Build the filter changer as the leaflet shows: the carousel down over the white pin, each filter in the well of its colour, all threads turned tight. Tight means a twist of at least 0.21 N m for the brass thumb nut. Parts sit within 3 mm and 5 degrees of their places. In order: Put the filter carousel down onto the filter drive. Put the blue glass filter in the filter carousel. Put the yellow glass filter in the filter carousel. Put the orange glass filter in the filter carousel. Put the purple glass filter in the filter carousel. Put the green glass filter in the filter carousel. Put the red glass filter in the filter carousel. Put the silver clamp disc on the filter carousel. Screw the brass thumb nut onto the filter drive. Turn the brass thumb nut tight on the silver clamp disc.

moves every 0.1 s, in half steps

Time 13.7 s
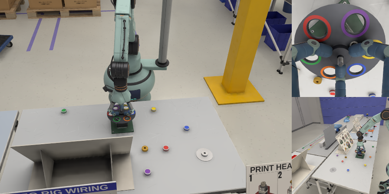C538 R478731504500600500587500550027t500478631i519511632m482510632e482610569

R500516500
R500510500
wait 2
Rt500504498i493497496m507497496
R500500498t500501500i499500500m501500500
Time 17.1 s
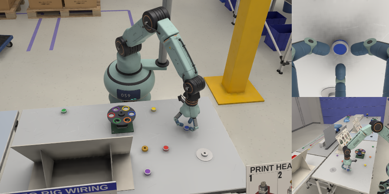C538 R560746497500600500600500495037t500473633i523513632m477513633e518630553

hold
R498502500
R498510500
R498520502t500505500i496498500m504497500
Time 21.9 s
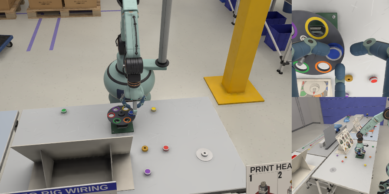C538 R495728509500600500592500461036t500473632i523512632m478512632e486608574

R559506559i500501501
R566524565m500501500
R566536567
R564544566
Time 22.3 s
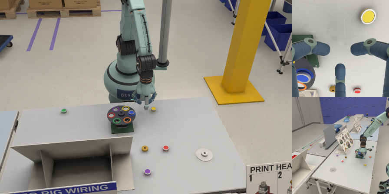C538 R509733523499600499592500461036t500474632i523513633m477513632e490605579

R559552559
R553554552
R539548539
R522538523
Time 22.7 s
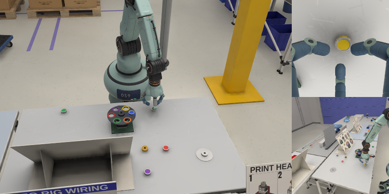C538 R519744533499600500592501461036t500474632i523513633m477513632e495608575

R508522510
hold
hold
hold
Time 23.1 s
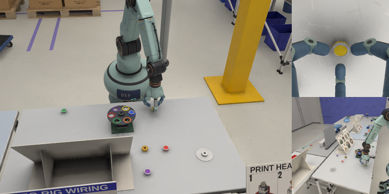C538 R519746534500600500592500461036t500474632i523513633m477513632e496609573

R500510498
R502520498t500505500i496497500m504498500
R502524498
R500520498i495497500m504498500
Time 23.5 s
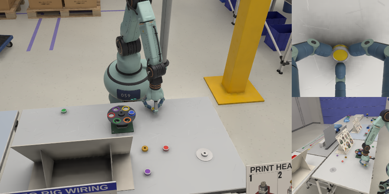C538 R520750534500600500592500461029t500478632i520511633m480512632e498610571

R500512500t500503500i495498500m504497500
Rt500498500i499500499m500499500
Rt500500499i497498498m503498498
R500502500t500503498i494496496m506497496
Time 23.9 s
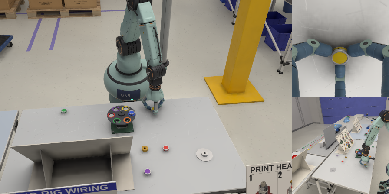C538 R520751534500600500592500461027t500477632i518510632m481510632e499611569

Ri495497497
Rm505498498
R498496500
R495480497
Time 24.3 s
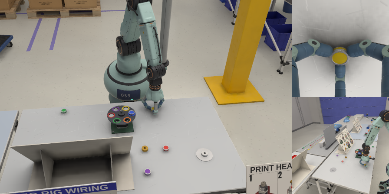C538 R520750534500600500592500461026t500478632i518509632m482510632e498611569

R487462493
R466446485
R444438474
R432440465
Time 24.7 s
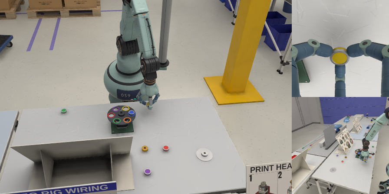C538 R511738529500600500592499461026t500478632i518509632m482510632e492606577

R424446462t500504498i494497497m506497497
R421450459i494496496m507496496
R419456459
R418472461
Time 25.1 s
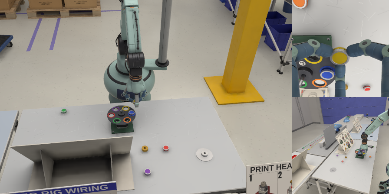C538 R493728520501600500592499461025t500478632i518509632m482510632e486604583

R424488462
R446508473
R471524484
R489520494
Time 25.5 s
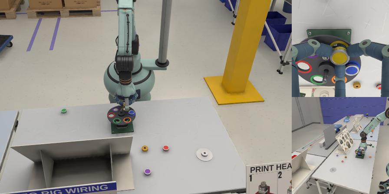C538 R483730515500600500592500461025t500478632i518509632m482510632e484606578

R496508497
hold
hold
R502504500
R502510500
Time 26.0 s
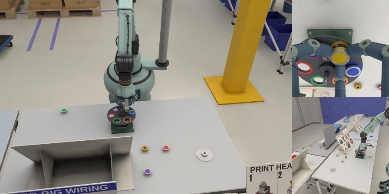C538 R483731515500600500592500461025t500478632i518509632m482510632e484606577

R500512500
R500512498i495497497m505497497
R500510500t500501499i498499499m502499499
Rt500499500i501501500m499501500
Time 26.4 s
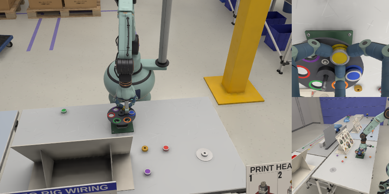C538 R483733515500600500592500461026t500478632i518509632m482510631e484607575

R500504500t500497500i503502500m497502500
Rt500496500i504502500m496502500
hold
Rt500497501
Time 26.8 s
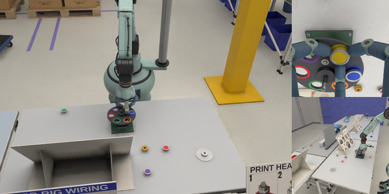C538 R483733515500600500592500461032t500475631i521510631m480511631e484607575

R500500500i502501501m498501501
R500484500t500498501i502501501m498501502
R499466504t500498501m499501501
R493458515500506500500t500500501i501501501
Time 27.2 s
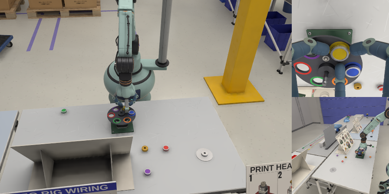C538 R483730515500600500592500461036t500473632i522511632m478512632e484606578

R485460532500516500500t500501500
R475480554500534500500t500501500i500501500m499501500
R467504571500550500500i500501500
R468534573502558500500
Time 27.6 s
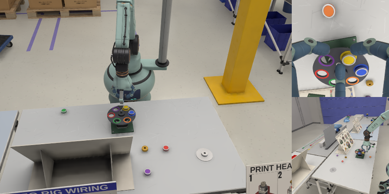C538 R478725526500600499580499440036t500473632i523512632m477513632e483602589

R472556564502560500500
R479572543500554500500
R489576524500542500500
R496566511502524500500
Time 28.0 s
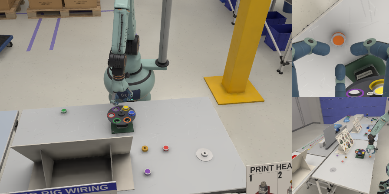C538 R474740536500600500550500414037t500473632i523513632m477513632e481604583

R499546504500508500500
R500524502
hold
hold
